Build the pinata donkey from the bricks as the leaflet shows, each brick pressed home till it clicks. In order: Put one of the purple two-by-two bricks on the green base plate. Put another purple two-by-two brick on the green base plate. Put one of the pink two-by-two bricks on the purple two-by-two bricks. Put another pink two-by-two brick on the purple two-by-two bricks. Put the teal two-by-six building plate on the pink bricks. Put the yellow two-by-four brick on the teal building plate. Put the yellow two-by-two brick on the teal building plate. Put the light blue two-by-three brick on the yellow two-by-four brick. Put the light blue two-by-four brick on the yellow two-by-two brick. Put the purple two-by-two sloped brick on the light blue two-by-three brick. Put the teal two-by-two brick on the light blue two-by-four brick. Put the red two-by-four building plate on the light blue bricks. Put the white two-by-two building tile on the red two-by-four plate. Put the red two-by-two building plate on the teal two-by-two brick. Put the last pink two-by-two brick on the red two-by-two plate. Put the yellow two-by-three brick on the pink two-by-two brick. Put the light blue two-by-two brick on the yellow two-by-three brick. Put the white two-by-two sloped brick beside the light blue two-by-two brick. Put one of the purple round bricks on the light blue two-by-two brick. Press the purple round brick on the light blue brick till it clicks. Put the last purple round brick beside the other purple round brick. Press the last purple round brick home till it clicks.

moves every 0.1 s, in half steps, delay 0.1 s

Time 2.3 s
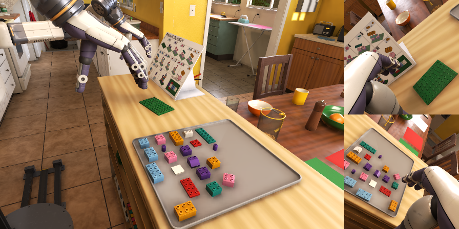C530 R469543355500600500592500540096t515488623i521606624m504606625r487607622l472604602e394528290 L462563480500600500409500460096t515512623i521394624m504394625r487393622l472396602e382546522

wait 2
Ri501500500r500489501l500498501
Ri502500500m501500500r500458494l502476507
Rm502500500r502436467l506446496
Rm502500500r503447447l507438468
Ri501500500r502475452l504460454
Rl502486464
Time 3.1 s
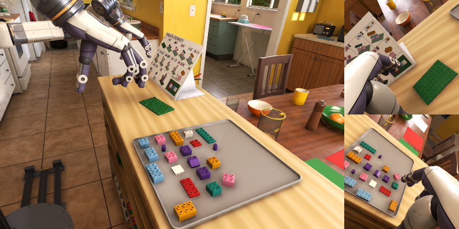C530 R469543355500600500592500540096t515488623i523606624m506606625r489544593l477552599e394528290 L462563480500600500409500460096t515512623i521394624m504394625r487393622l472396602e382546522

Rr500500493
Rr500500498l501500497
Rl501500498 B500500505
Rr500500499l501500498 B500500517
B500500534
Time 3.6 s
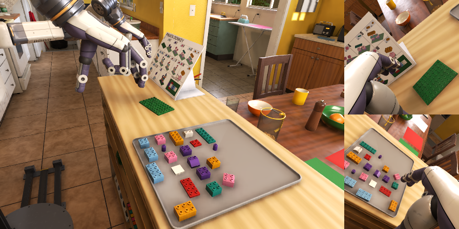C530 R469543355500600500591500541096t515488623i524605624m506606625r490540567l479538563e395528290 L462563481500600500409500459096t515512623i521394624m504394625r487393622l472396602e381546523

Rl500500498 B500500551
B500500563
B500500571
Rl500501499 B500499572
B500499570
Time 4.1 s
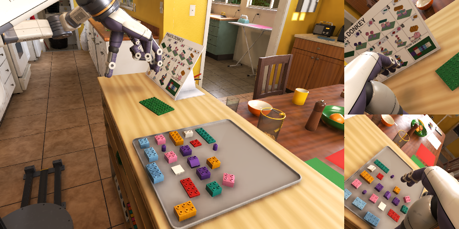C530 R477543383500600500583500556096t515488623i524605624m506606625r490540566l479538561e415528305 L447563505500600500417500443096t515512623i521394624m504394625r487393622l472396602e360546532

B500499562
B500500550
B500500535
B500500517
hold
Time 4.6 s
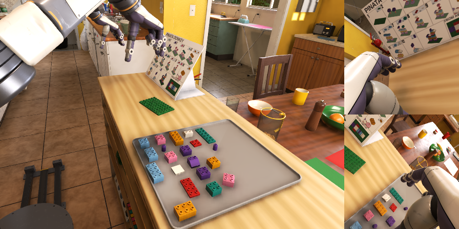C530 R479543414500600500570500572096t515488623i524605624m506606625r490540566l478539560e434527326 L425563528500600500431500428096t515512623i521394624m504394625r487393622l472396602e335546536

hold
hold
hold
hold
hold
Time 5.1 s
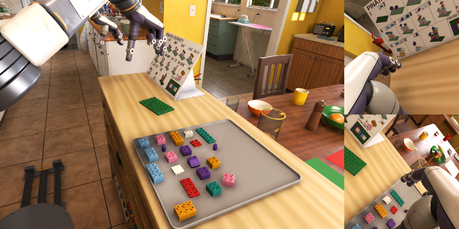C530 R479543414500600500569500572096t515488623i524605624m506606625r490540566l478539560e435528326 L425563528500600500431500428096t515512623i521394624m504394625r487393622l472396602e335546536

hold
hold
hold
R502502499
R505504497500502500500
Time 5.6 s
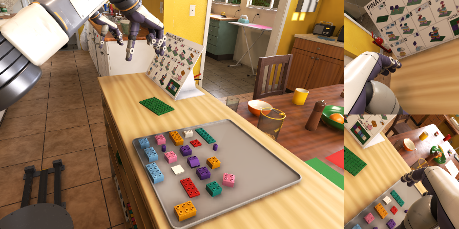C530 R479543415500600500569500572096t515488623i524605624m506606625r490540566l478539560e435528327 L425563528500600500431500428096t515512623i521394624m504394625r487393622l472396602e334546536

R513508494501504502500e498502497
R518512491503508501500e497504495
R523516487503508501500e496506493
R525520483503510501500e494510492
R531524482503512501500e496510493
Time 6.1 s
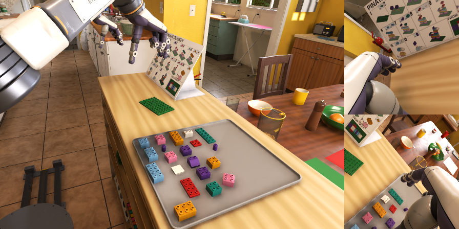C530 R482545413500600501572499569096t515488623i524605624m506606625r490540566l478539560e435529326 L425563528500600500431500428096t515512623i521394624m504394625r487393622l472396602e334546536

R534528479503514501500e496512493
R538534477504514502500e497518492
R539540476504514502500e497520492
R541544475504516502500e497520492
R541548475501516502500e498522494
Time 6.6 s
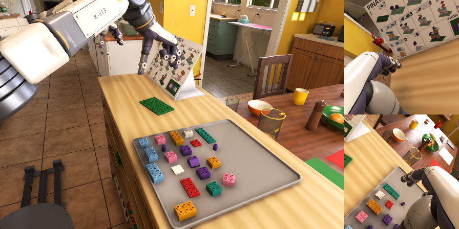C530 R490552408498600504579499561096t515488623i524605624m506606625r490540566l478539560e434533324 L424562528500600500431500428096t515512623i521394624m504394625r487393622l472396602e334546536

R542552477501516502500e498522494
R540556478501514502500e503528498
R540558481501514502500e502528496
R538560482501514502500e503526498
R537562483500514500500e502518499
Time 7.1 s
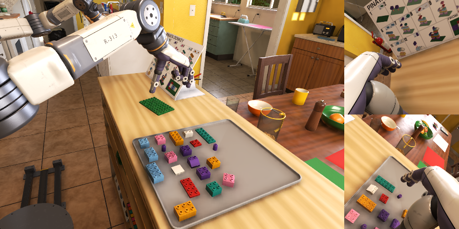C530 R500564403497600506586499551096t515488623i524605624m506606625r490540566l478539560e434539323 L425562528500600500431500428096t515512623i521394624m504394625r487393622l472396602e334546536

R532562486498512501500e506520501
R530560487497510499500e507520503
R528558491497508499500e508520504
R526558492497506499500e507518503
R524554493497506499500e508516504
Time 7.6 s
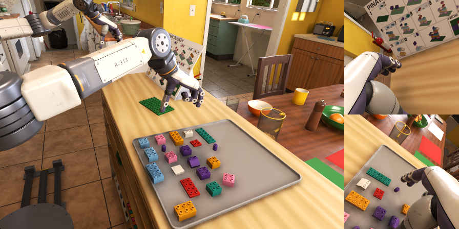C530 R508579400497600506590500543096t515488623i524605624m506606625r490540566l478539560e435543323 L425563528500600500431500428096t515512623i521394624m504394625r487393622l472396602e334546536

R520550494496506498500e506514506 Le501500502
R518544495
R517540496496504498500
R515536497496504498500
R512532497496502498500
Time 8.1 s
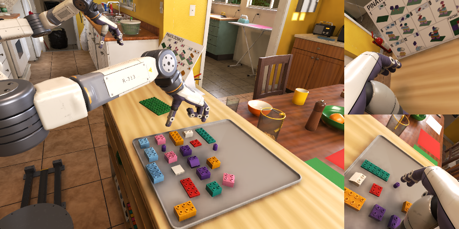C530 R513590398498600503592500539096t515488623i524605624m506606625r490540566l478539560e436546325 L425563528500600500431500428096t515512623i521394624m504394625r487393622l472396602e335546536

R511526498496502498500
R508520497
R506516498
R503512498499500498500
hold
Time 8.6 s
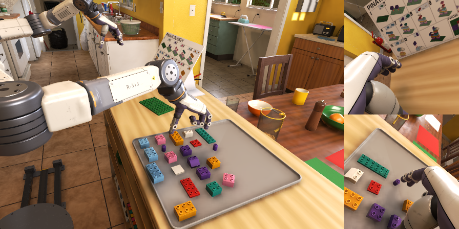C530 R515596398500600501593500538096t515488623i524605624m506606625r490540566l478539560e437547326 L425563528500600500431500428096t515512623i521394624m504394625r487393622l472396602e334546536

R500502500
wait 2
R500504500t500508501i500489501m500492500
R500508500t500512501i500485501m500488500
R500512500t500513501i500486500m500488500
R501512502t500512500i500489500m500488500
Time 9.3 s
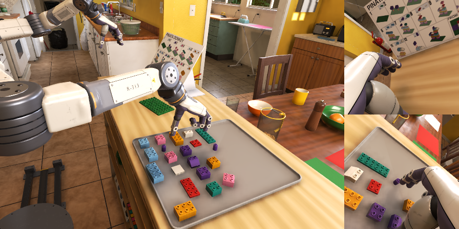C530 R515598397500600500593500538088t515494624i524596626m506600625r490540566l478539560e437547326 L424563528500600500431500428096t515512623i521394624m504394625r487393622l472396602e334546536

R501512502t500513500i500488500m500488500
R500512500t500513500i500487500m500488500
R500512500t500513500i500489500m500488500
R500512500t500510500i500495500m500489500
R500512500t500503500i500497500m500495500
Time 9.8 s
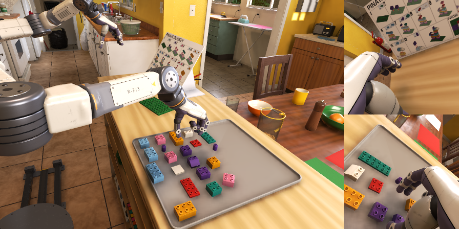C530 R516601398500600500592500538051t515513624i524577625m506581625r490540566l478539560e438547326 L425563528500600500431500428096t515512623i521394624m504394625r487393622l472396602e334546536

R500514500t500502500m500496500
R498514501t500502500i500497500
R498512501t501511498i500493499m500494498r500501498l501500498
R498510501t500504500i500498500m500498500r500500499l500500499
R500512500498500501500t500499500i500502500m500501500
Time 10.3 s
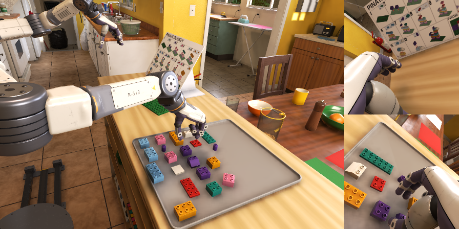C530 R515604398500600500593500538037t515521624i524572625m506573625r490540566l479539560e438547326 L425563528500600500431500428096t515512623i521394624m504394625r487393622l472396602e334546536

R500512500r500500501l500500501
R500512500
R501512502
R500512500
R500514500
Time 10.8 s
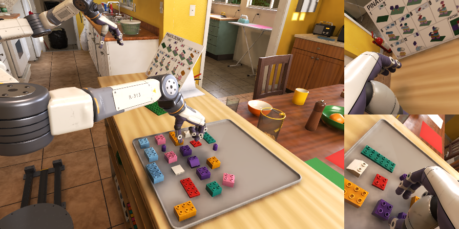C530 R515606398500600500593500538039t515520624i524574625m506574625r490540566l478539560e438548327 L425563528500600500431500428096t515512623i521394624m504394625r487393622l472396602e335546536

R500512500
R498512501
R499512503
R498512501
R500512500
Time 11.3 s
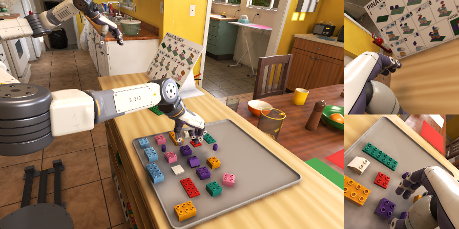C530 R515609398500600499592501538039t515520624i524574625m506574625r490540566l478539560e438548327 L425563528500600500431500428096t515512623i521394624m504394625r487393622l472396602e335546536

hold
hold
hold
R496508505
R494516509
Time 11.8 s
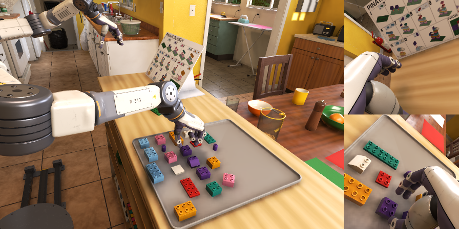C530 R515611398500600500593501538039t515520624i524574625m506574625r490540566l478539560e439548327 L425563528500600500431500428096t515512623i521394624m504394625r487393622l472396602e334546536

R494526509
R498530504
R499530498
R501524497
R500514500
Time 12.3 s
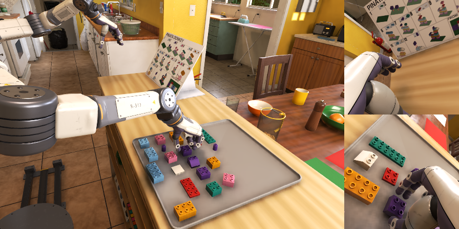C530 R514617399500600499592501538039t515520624i524574625m506574625r490540566l478539560e439549328 L425563528500600500431500428096t515512623i521394624m504394625r487393622l472396602e334546536

R500508500
hold
R500500500
hold
Rt500505500i500495500m500495500
hold
Rt500505500
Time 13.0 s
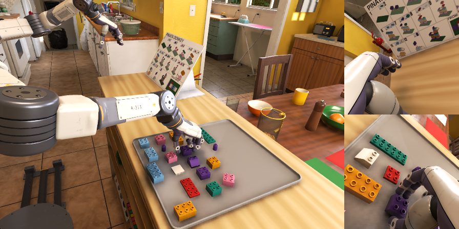C530 R514618399500600499593501538038t515520624i524573625m506574625r490540566l478539560e440550328 L425563528500600500431500428096t515512623i521394624m504394625r487393622l472396602e334546536

Rt500504500i500495500m500495500
Rt500501500i500495500m500495500
Rt500499500i500499500m501500500
Rt500506499i500499499m500499499r500500499l500500499
Rt501513497i499497499m500497498r500500497l501500497
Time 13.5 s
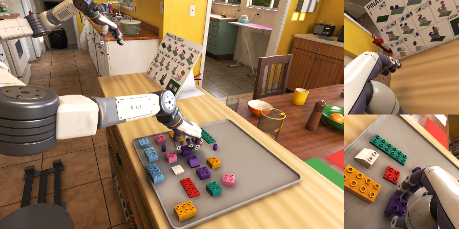C530 R514618399500600500592501538030t515523625i524567626m506568626r490540566l478539560e440549328 L424563528500600500431500428096t515512623i521394624m504394625r487393622l472396602e334546536

Rt501516496i499495498m500494498
Ri499494499m500494498r500500497
Rt501513497i499492498m500493498r500500497l501500497
hold
Rr500500497
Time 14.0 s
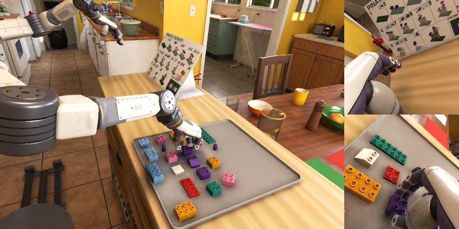C530 R514618399500600500593501538027t515526624i523568625m507568625r490540562l479539556e440549328 L425563528500600500431500428096t515512623i521394624m504394625r487393622l472396602e334546536

Rr500501497l500500498
R500490500
R500470500r500501497l500501498
R498448511
R491434533502496499500
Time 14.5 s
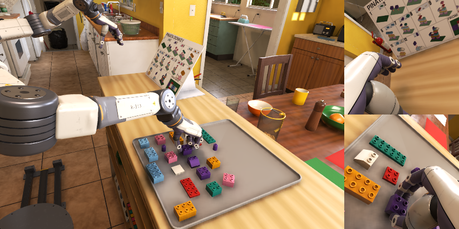C530 R514616399500600500592500538027t515526624i523568625m507568625r490541558l479540553e439549328 L425563528500600500431500428096t515512623i521394624m504394625r487393622l472396602e334546536

R482436563502492499500r500501499l500501499
R473450590500488500500
R468468610500486500500
R468480618500486500500r499501499l500501499
R466488619500488500500
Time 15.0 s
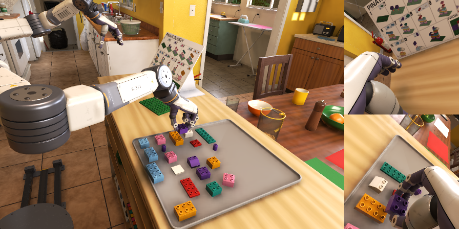C530 R510603414500600500590500544027t515526624i523568625m507568625r490542557l478541552e443551333 L424563528500600500431500428096t515512623i521394624m504394625r487393622l472396602e335546536

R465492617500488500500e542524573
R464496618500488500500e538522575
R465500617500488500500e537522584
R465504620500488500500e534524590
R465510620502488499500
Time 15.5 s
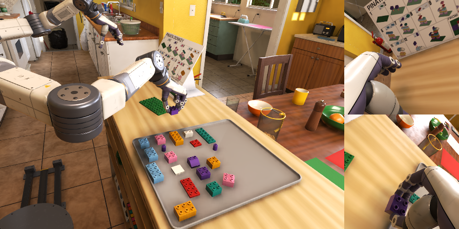C530 R502602442500600500585500553027t515526624i523568625m507568625r490542556l478542551e453558350 L424563528500600500431500428096t515512623i521394624m504394625r487393622l472396602e335546536

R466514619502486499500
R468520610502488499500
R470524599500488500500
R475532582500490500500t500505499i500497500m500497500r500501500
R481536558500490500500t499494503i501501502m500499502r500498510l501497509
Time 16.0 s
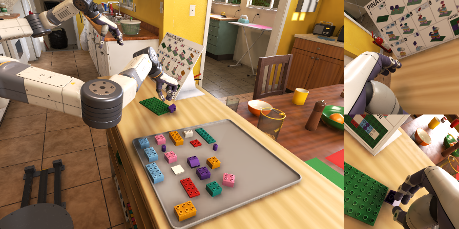C530 R494605469500600501579499561009t516538621i523561623m506562623r490542556l478542551e458563372 L425563528500600500431500428096t515512623i521394624m504394625r487393622l472396602e335546536

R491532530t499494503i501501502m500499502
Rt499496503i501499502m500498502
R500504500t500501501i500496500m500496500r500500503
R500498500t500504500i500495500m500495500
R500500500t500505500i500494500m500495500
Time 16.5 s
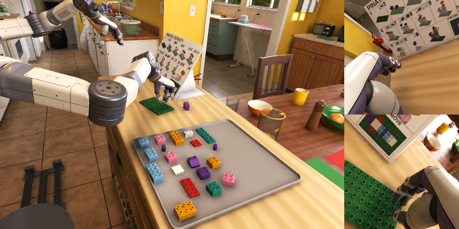C530 R492611477500600501576499565010t515534624i524560626m506559625r490540566l479539560e458567378 L425563528500600500431500428096t515512623i521394624m504394625r487393622l472396602e335546536

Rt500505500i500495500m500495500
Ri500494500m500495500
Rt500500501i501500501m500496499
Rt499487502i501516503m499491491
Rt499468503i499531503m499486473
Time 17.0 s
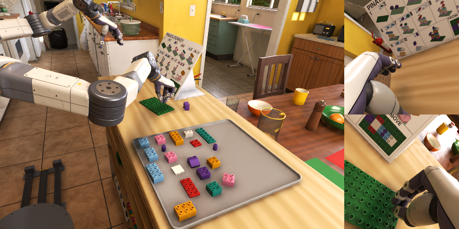C530 R492611477500600501576499565000t515540625i524553626m506552625r490540566l479539560e458567378 L425563528500600500431500428096t515512623i521394624m504394625r487393622l472396602e334546536

Rt500458500i493544499m499491458
Rt501465498i491538495m501500461
Rt501475495m501504478
hold
Rm500501497
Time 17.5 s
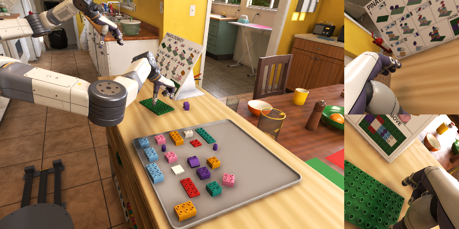C530 R492611477500600501576499565063t515495625i517602625m506542578r490540566l479539560e458567378 L425563528500600500431500428096t515512623i521394624m504394625r487393622l472396602e334546536

hold
Rm500501498
hold
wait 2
R506490501500498500500t499512502i499488502
R514480503500494500500t499517502i499483502
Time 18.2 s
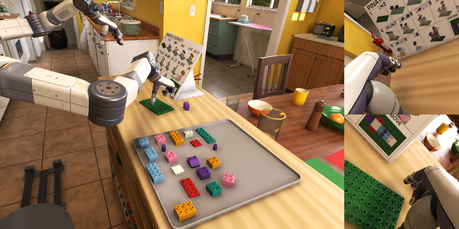C530 R492611477500600501576499565071t515488623i516605624m506543575r490540566l479539560e458567378 L425563528500600500431500428096t515512623i521394624m504394625r487393622l472396602e334546536

R531474506500490500500t500516501
R545478506500486500500t500511500i500490500
R563484508500484500500t500510500i500491500
R573488509500482500500t500513500i500491500
R574494510500482500500i500490500
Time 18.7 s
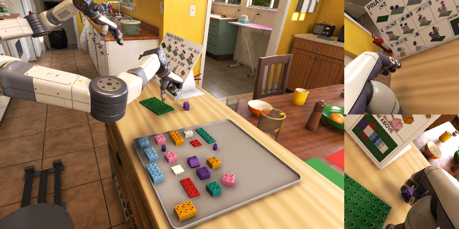C530 R501606478500600500570500572039t515509625i515584626m506543575r490540566l479539560e459565381 L424563528500600500431500428096t515512623i521394624m504394625r487393622l472396602e334546536

R570500511500482500500t501510499i501492499m500500499r500500499l500500499
R560506510500484500500t500501500i500496500r501500500l501500500
R550510507499486498500t500505499i500491499r500500499l500500499
R537516504499488498500t501518496i502478495m500500497r500500498l500501498
R524518503t500499500i500501500m500500501r500500501l500500501
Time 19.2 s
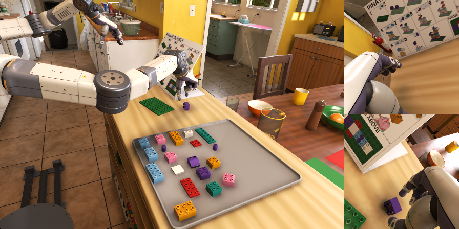C530 R516607480500600500559500581022t515520624i515572625m506543574r490540565l479539559e459564390 L425563528500600500431500428096t515512623i521394624m504394625r487393622l472396602e334546536

R511514502500496500500r500500501l500500501
Rt499489502
hold
hold
R500502500496490491500
R499504503491478482500
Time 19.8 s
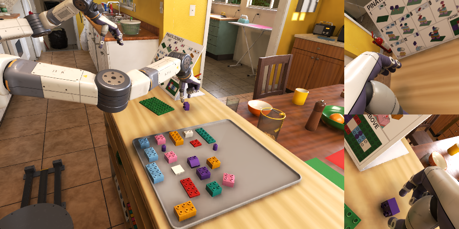C530 R518609481500600500557500582026t515519624i515575626m506543575r490540566l479539560e458565393 L424563528500600500431500428096t515512623i521394624m504394625r487393622l472396602e334546536

R498506504487470477500
R495504503487470477500
R495504503489470476500
R497504499489470473500
R497504499491468472500e502498482
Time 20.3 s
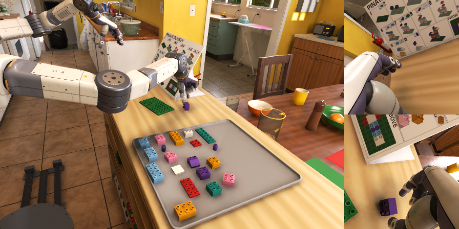C530 R518610481517598493539500592026t515518624i515575626m506543575r490540566l479539560e458565393 L424563528500600500431500428096t515512623i521394624m504394625r487393622l472396602e334546536

R497504499492468474500
R496502501495470474500
R496504501497470473500
R497506499497470473500
R497506499498470472500
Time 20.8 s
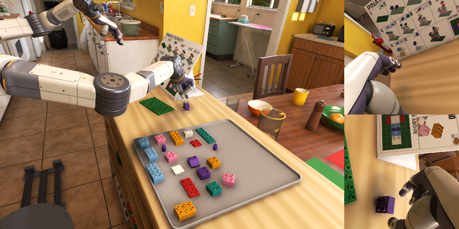C530 R518610481540591495514500599026t515518624i515575626m506543575r490540566l479539560e458565388 L424563528500600500431500428096t515512623i521394624m504394625r487393622l472396602e334546536

R498506497498470472500
R496506498501468473500
R498506497501468473500
R498510497504470473500
R499522498504478481500
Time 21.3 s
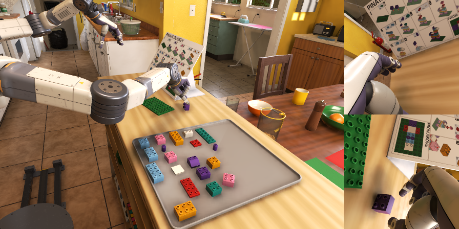C530 R518611481560580507488500599026t515518624i515575626m506543575r490540566l479539560e458568381 L424563528500600500431500428096t515512623i521394624m504394625r487393622l472396602e334546536

R499538498504486488500
R500542500501492494500
R500538500
R500522500
hold
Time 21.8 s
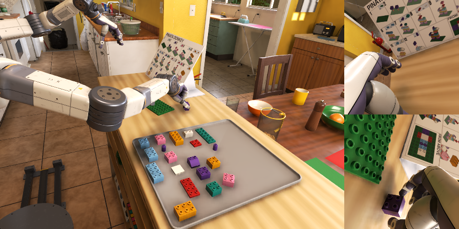C530 R519618481566573516477500597026t515518624i515575626m506543575r490540566l479539560e457571379 L425563528500600500431500428096t515512623i521394624m504394625r487393622l472396602e334546536

R500502500
hold
hold
Rt500507500i499495500
hold
Ri500494500
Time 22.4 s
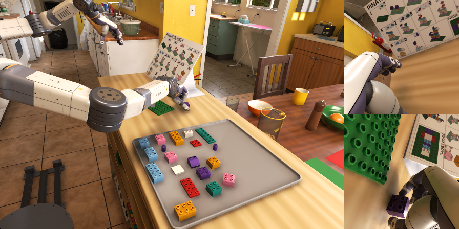C530 R519620481566573516477500597022t515521625i515573626m506543575r490540566l479539560e457572379 L425563528500600500431500428096t515512623i521394624m504394625r487393622l472396602e334546536

Rt500505500i500494500
Rt500504500i500494500
Rt500501500i500498500
Rt501507498i501492498m500500498r500500499l500500499
Rt501514496i502486496m500500497r500500497l501500497
Rt502518495i503483495m500500497
